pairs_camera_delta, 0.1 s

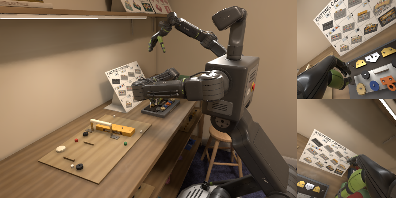R 56 -327 1338, 2 93 37, -80 -21 56, 96, tips 15 -12 123, 21 106 124, 4 106 125, -13 107 122, -28 104 102. L 48 23 1273, 1 93 37, 95 10 -28, 5, tips 15 -35 124, 23 -55 126, 6 -55 126, -10 -43 58, -22 -41 52. Base. Camera 574, -1 -93 -37

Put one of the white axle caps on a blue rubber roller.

R: position x=+1 y=+0 z=+1 rotation rx=-0.1 ry=+0.0 rz=+0.0 thumb thumb_x=+0 thumb_y=+0 thumb_z=+0 | L: position x=+47 y=-21 z=+22 rotation rx=-0.1 ry=-1.9 rz=-0.7 grip=-5 thumb thumb_x=+0 thumb_y=-8 thumb_z=-2 index index_x=+0 index_y=+3 index_z=-1 middle middle_x=+0 middle_y=+5 middle_z=-2 ring ring_x=+0 ring_y=+0 ring_z=+0 little little_x=+1 little_y=+0 little_z=+0 | base forward=+0 left=+0 turn_left=+0.0
